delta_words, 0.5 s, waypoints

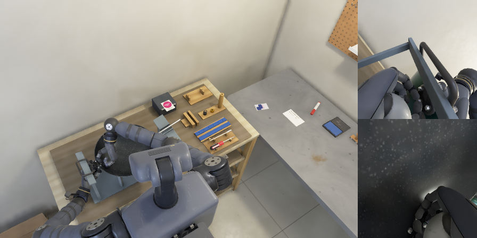R -369 1309 740, -71 51 -48, 69 65 -34, 0, tips 17 36 106, 19 54 108, 6 44 68, -10 41 60, -22 41 54. L -371 1313 745, 79 -37 48, 52 0 -86, 0, tips 17 -36 106, 19 -55 108, 7 -44 68, -10 -41 60, -22 -41 55. Base. Camera 1478, 1 78 62, 100 -2 0

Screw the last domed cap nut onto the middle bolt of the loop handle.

R right 1 down 3 away 3 tipaway 34 ccw 21 tipleft 21 open 3t500496500i500504500m500500500r500500500l501499501 L right 1t500497498i501503499m500500500r500500500l500500500 B500500500
